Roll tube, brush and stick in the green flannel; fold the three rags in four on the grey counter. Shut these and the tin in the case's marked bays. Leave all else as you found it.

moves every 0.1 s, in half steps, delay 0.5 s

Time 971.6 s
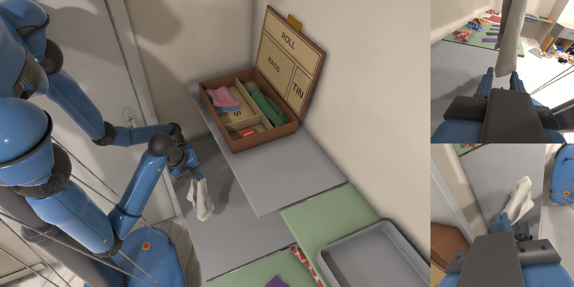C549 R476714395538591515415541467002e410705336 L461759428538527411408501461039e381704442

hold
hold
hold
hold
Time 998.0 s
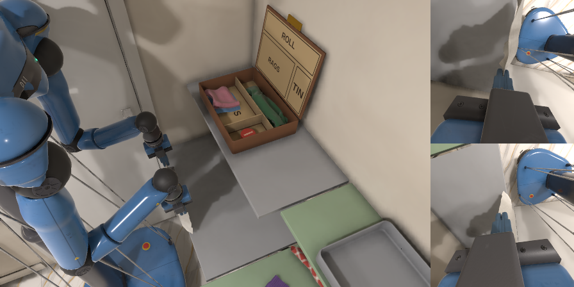C549 R459737375507599511407510465002e394703323 L438737428513599497408511464002e355704435

R487498495 L487500495
R473498487 L472500489
R463500484501500498500 L463498486
R461502485 L460500487
R472504489 L471504491
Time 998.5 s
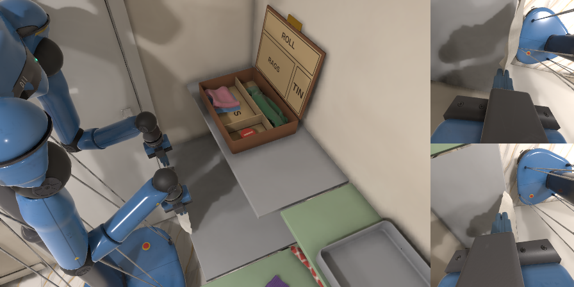C549 R459737375507599511407510465002e394703323 L438737428513599497408511464002e355704435

R485510494499500502500 L485510494499500502500
R494526498498500506500 L497526497498500506500
R500540500496500509500 L501540498496500509500
R504542501496500509500 L504542501496500509500
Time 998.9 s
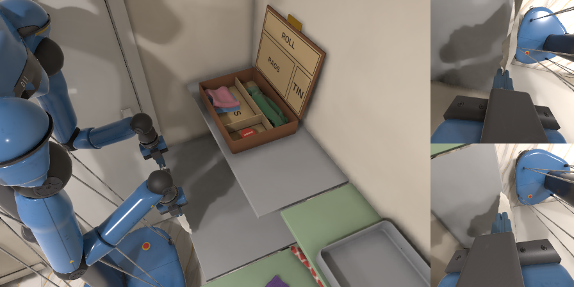C549 R454737373508599511407511465002e389702319 L433737426513599497408511464002e350703436

R506536502497500507500 L507536503497502507500
R513532505498498506500 L513532505498502506500
R522530509498498506500 L521530508499500504500
R526528510498500506500 L528528511499500504500
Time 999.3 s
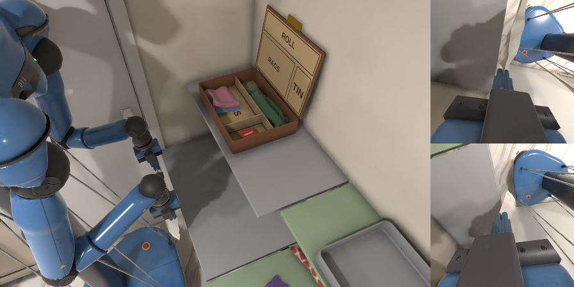C549 R450740371506599510407510465002e386701316 L429740425511599497407509463002e346702437

R530526512499500504500 L529526513498500506500
R530526512 L530526512
R528524511 L528524511
R528522511 L528522511
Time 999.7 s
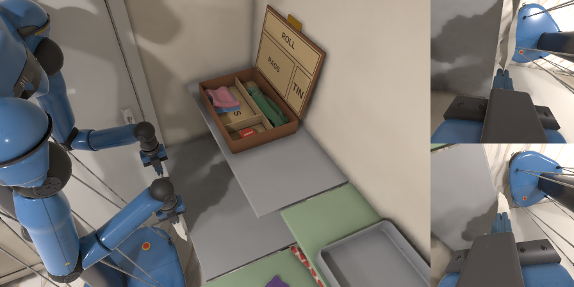C549 R452749372500600508407503464002e389702319 L431749426505600494407503464002e349703436

R528522511 L528522511
R530522512 L528522511
R532520512 L532522512
R532520512 L532522512
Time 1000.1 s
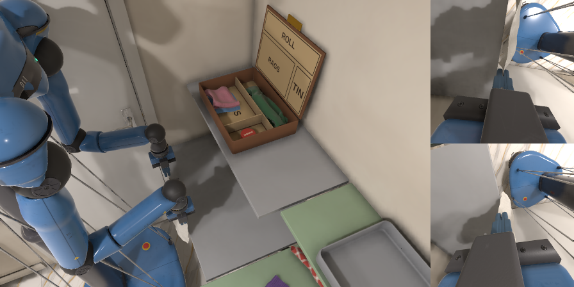C549 R458755374497600507407500464002e394703324 L437755428502600493407499464002e356704435

R532522512 L532520512
R530522512 L530520512
R530522512 L528522511
R530522512 L528524511501500498500
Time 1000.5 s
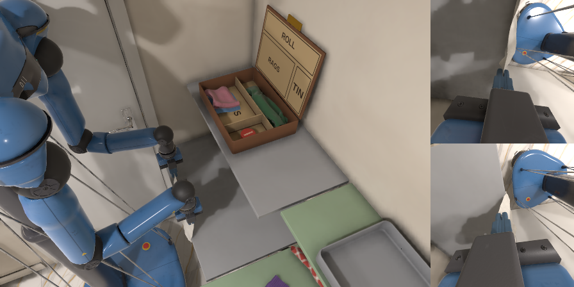C549 R464760377497600507407500464002e399704328 L443760430502600493407499464002e362705434

R528524511501500498500 L530524512
R528524511 L530524512501500498500
R530524512501500498500 L528524511501500496500
R530524512501500496500 L528524511
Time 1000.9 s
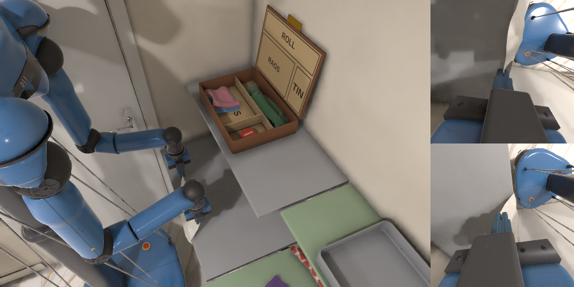C549 R471765379497600507407500464002e405705332 L450765433502600493407499464002e369705434

R528524511 L530524512501500498500
R529524509501500498500 L528524511501500498500
R531522510501500498500 L528522511501500496500
R530524512501500496500 L529524513
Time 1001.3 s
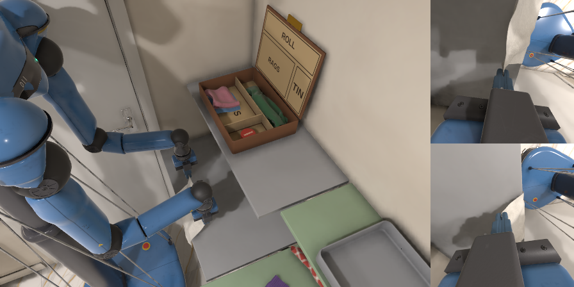C549 R478771382498600507407501464002e411705336 L457771436503600493407500464002e376705435

R530526512 L531526514501500496500
R530524512501500496500 L530526512501500496500
R532520512502500494500 L530520512501500496500
R534512513503502493500 L534510513503500493500
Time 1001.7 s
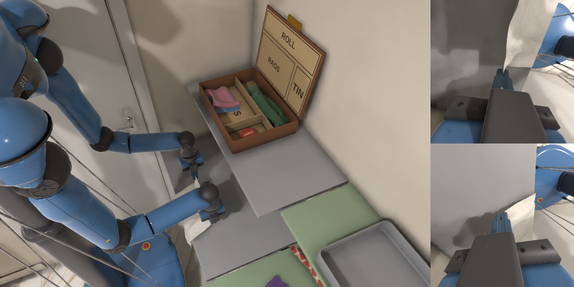C549 R484776384500600508407503464002e417704339 L463776438505600494407502464002e382704435

R535504514504502489500 L537504514506500490500
R539498515506500485500 L539500515508498486500
R541498516507500483500 L539498515507498483500
R541496516507502481500 L541496516507500481500
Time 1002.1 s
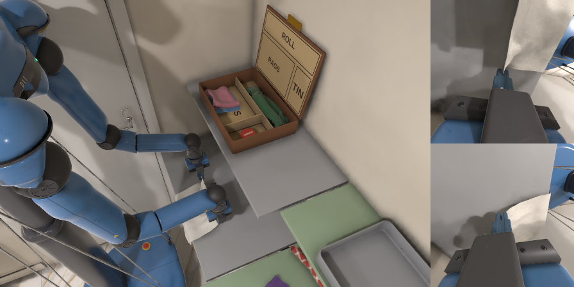C549 R491782387502600508407505464002e423703343 L470782441507600495407505464002e389703436

R541498516507502481500 L541498516507500481500
R537500514507500483500 L537500514507498483500
R532500512506500485500 L532500512506498485500
R524500509504502489500 L524500509504500489500
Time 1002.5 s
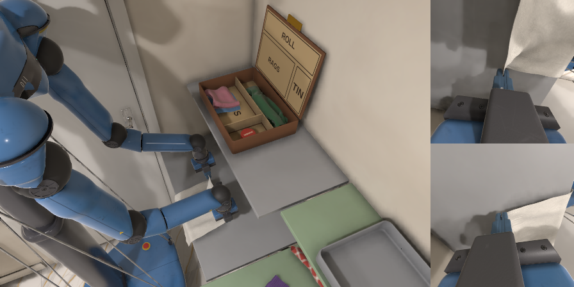C549 R499784390510599512407513465002e427702345 L478784444514599499408513463002e394701437

R517500507503502493500 L517500507504500491500
R507500503502500494500 L507500503
hold
hold
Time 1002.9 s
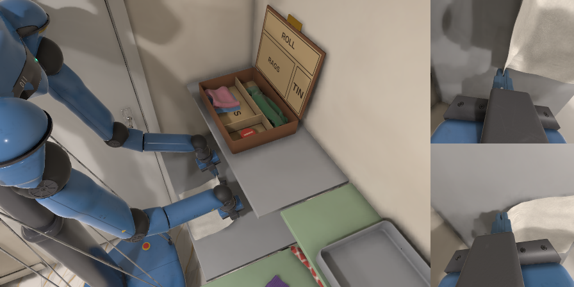C549 R508783393523596516410527467002e429702346 L487784448527596504411527463002e396701437

hold
hold
R491494496 L493494497501500498500
R481490493 L483490493
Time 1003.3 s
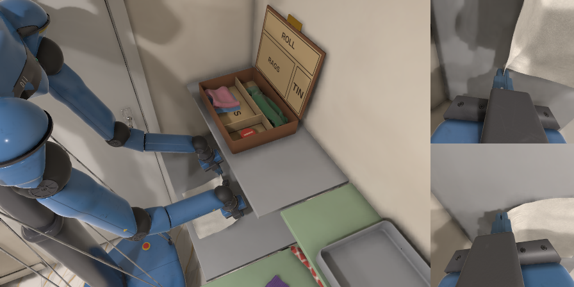C549 R512784395529594519411534469002e430701346 L491784449534594506413534464002e397701437

R472488489499500497500 L473488487501500498500
R466486487 L465486484500500496500
R465488486501498498500 L463488484
R465494486501498498500 L465492484501498498500
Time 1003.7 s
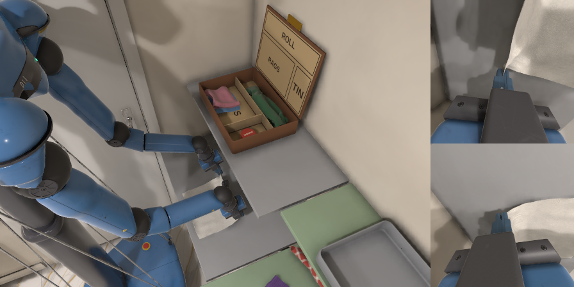C549 R512783395529594519411534469002e429702346 L491784449534594506413534464002e397701437

R466498487501500496500 L465496486501498496500
R466500487501500496500 L465500484
R465500484501500496500 L465502484501500496500
R465500484502500494500 L465502484502500494500
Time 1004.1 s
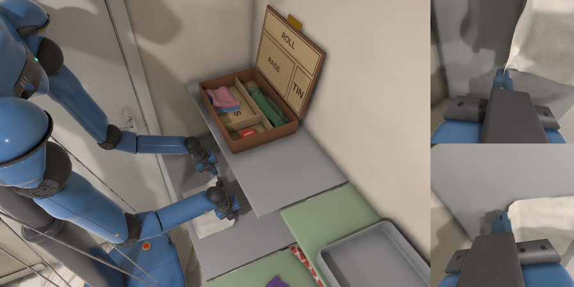C549 R506781392531593518412535468002e423703343 L485781446536593507414536464002e389703436

R465502484502500494500 L463502484502498494500
R465504484502500494500 L463502484502498494500
R467506485502500494500 L465506486502500494500
R469510486502498494500 L466512487502500494500
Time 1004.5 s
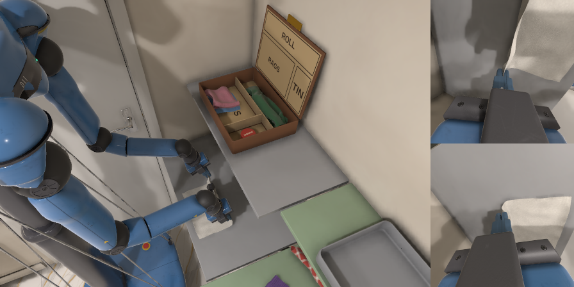C549 R498780389532593519413537468002e414705338 L477780443538592508415538463002e379704435

R468516488502498494500 L469516486502498494500
R468520488502500494500 L469518486502498494500
R471522487502500494500 L468522488502500494500
R473522487502500494500 L470524488502500494500
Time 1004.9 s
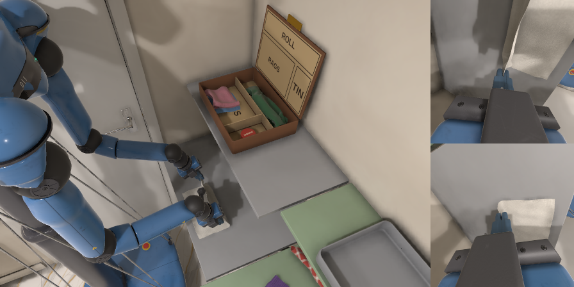C549 R490781386536591521414541469002e406705332 L469781439541591510417542463002e369705434

R472524489502500494500 L472524489502500494500
R474526490501500496500 L475526488501500496500
R476528489501500496500 L475528488501500496500
R475528488501500496500 L476526489501500496500
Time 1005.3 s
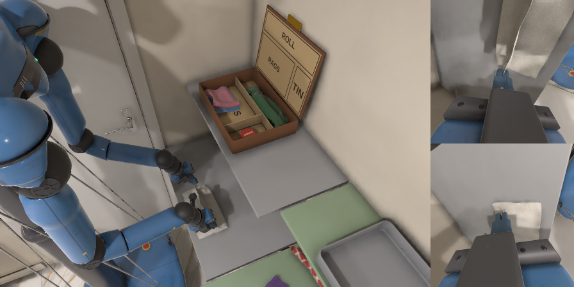C549 R484785383540589522416545469002e399704328 L462785436545589512419546463002e361705435

R474522490502500494500 L476522491502498494500
R478514491503500493500 L478516491503498493500
R483510493503500493500 L481510493503500493500
R487506495 L489506496
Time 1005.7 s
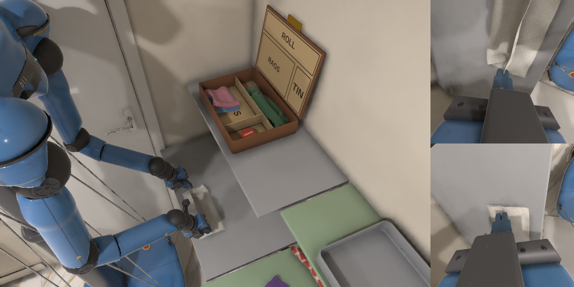C549 R478790381543587524418549470002e395704324 L456790434548587513421549464002e357704436

R494502498503500499500 L493504497501500498500
hold
R500500500
hold
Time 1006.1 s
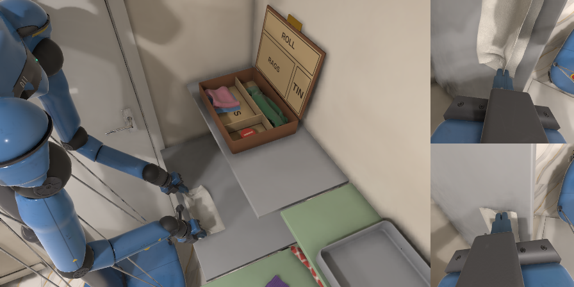C549 R473795378547585525420553471002e392703321 L451795432552584515423553464002e354704437

hold
R500500500500500500520 L500498500500500500520
hold
hold
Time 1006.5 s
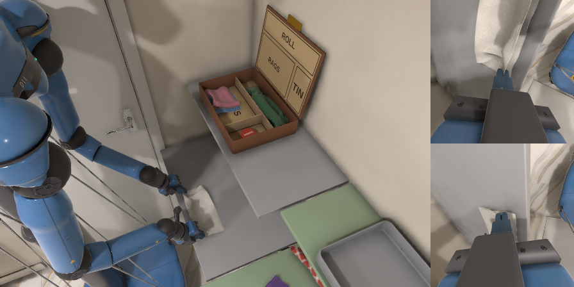C549 R471795378548584526421554471002e391702320 L449796431553583515424555464002e353703438

hold
hold
hold
hold
hold
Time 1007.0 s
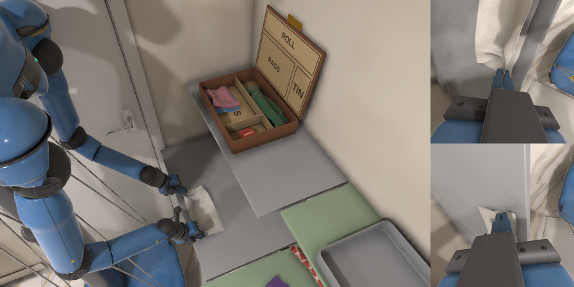C549 R471795378548584526421554471008e391702320 L450795431553584515424555464011e353704438

R490498494 L490500498
R480494490 L478496496
R472488485497500501500 L469490492499500502500
R468482483497502501503 L466482489497500503503
R470476484496502505500 L467476491493498506500
R477472487495500507500 L476472495491494507505
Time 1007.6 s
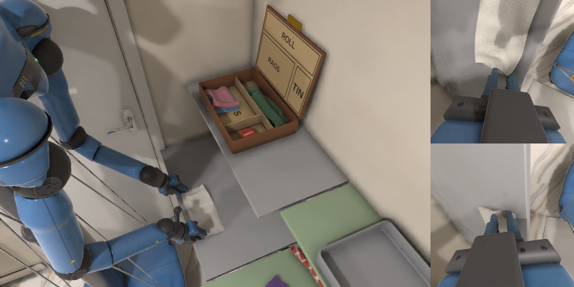C549 R471795378548584526421554471022e391702320 L449795431553583515424555464022e353703438

R491474490497500507500 L490474498488486508500
R499478491497500507500 L497478501486478509500
R506480490498500506500 L504478501486476509500
R508482486498500506503 L506478502486476508504
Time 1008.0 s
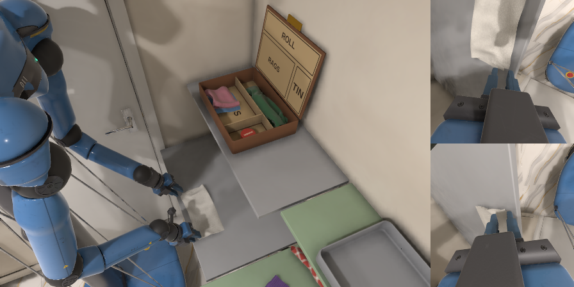C549 R465792375547585524420553471022e387701315 L442793429551585514423552463022e348702441

R507484481497500507500 L507478503484474507500
R507484481497498507500 L507482505484474507500
R507484481498500506500 L507484505486476508500
R507484481498500506500 L507486503486476508504
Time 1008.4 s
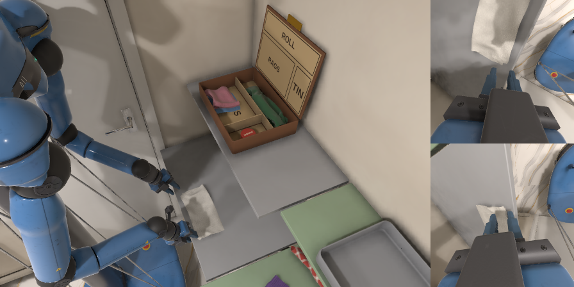C549 R463787372542588522417547470025e384699313 L440787429544589511425543449027e344701441

R507484481498500506500 L510490502486476508500
R507484481498500506503 L509494504486474508500
R507484483498498506500 L509498504486474508500
R506484485498500506500 L509500504491474507500
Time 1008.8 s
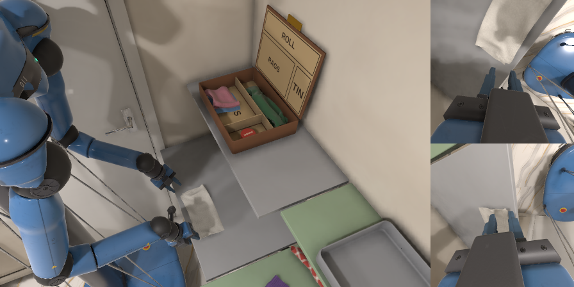C549 R465783368538590521415543468028e381699316 L441783430537592509435533431031e345702439

R508484486497500503500 L507500503493472508500
R508484486497500503500 L509500504493472508503
R508484486 L511500504493472508500
R508484486499500502500 L511500504493472508504
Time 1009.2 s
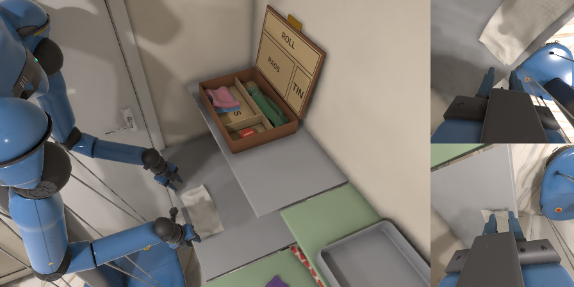C549 R466779364533592520413538468028e379699319 L443781431530595505448521417035e349703437

R506484485499500504500 L510500502493472508500
R508482486499500504500 L513500501493472508505
R507484488499500504500 L513502501493472508500
R507486488499500504500 L512502502495472509500
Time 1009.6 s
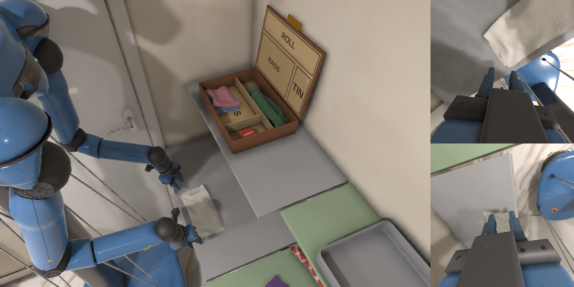C549 R468776361531593518413535467031e378699322 L445781431523597505466513407035e354704436

R507484488499500504500 L514502503495472509500
R506484485 L516502502493472508500
R506486485499500504500 L515502499493472508500
R505486487 L515502499493472506503
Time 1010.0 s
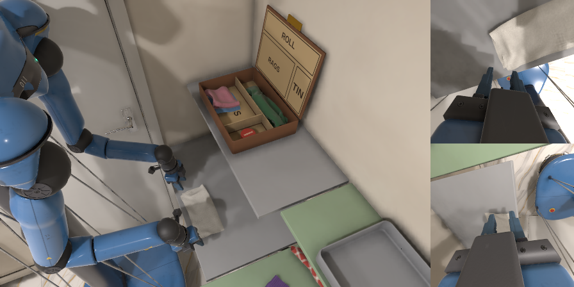C549 R469772358528594517412533466031e378699324 L448781432517599503486506401040e360705435

R507486488499500504500 L516504502493474506500
R507486488 L516504502493474508504
R507486488499500504500 L515502499493474508500
R506488490 L513504499495478507500
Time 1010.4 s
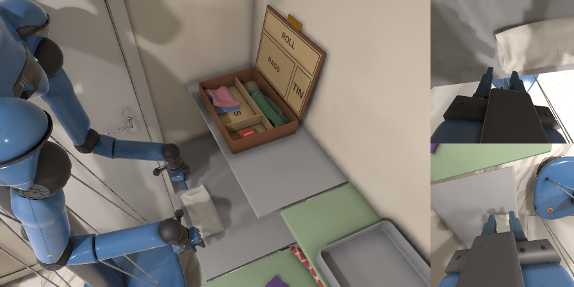C549 R471769355526595517411531466031e378700327 L451782432510600501508500400040e367705434

R505492493 L511504500497484503500
R501496496499500502500 L506502500497490501500
R499496497 L503500499499494502500
hold
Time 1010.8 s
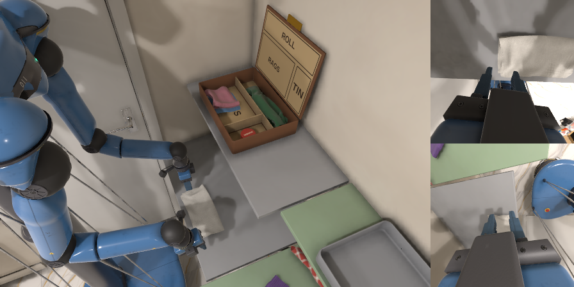C549 R472766352524596516410528466031e380700329 L455783432504600497528496404044e374705434

hold
hold
L502508501
L504518500498500499503
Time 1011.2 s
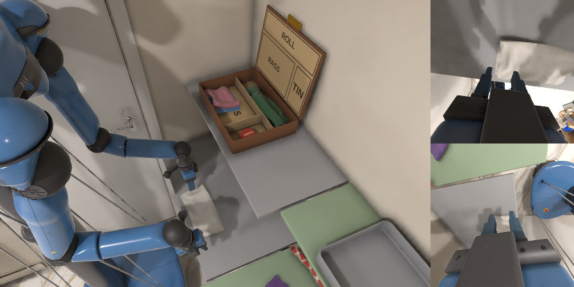C549 R473764351522596515410526466031e381701330 L457784432502600495539495408044e378705434

L506528500
L506534500500502500504
L507536498
L505536498
R500500500 L504532500
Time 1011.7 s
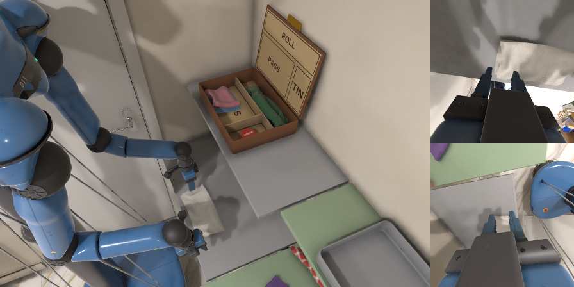C549 R473764351522596515410526466031e381701330 L457784432502600495540495408044e379704434

L503528499
L502522501
L500514500
L500506500
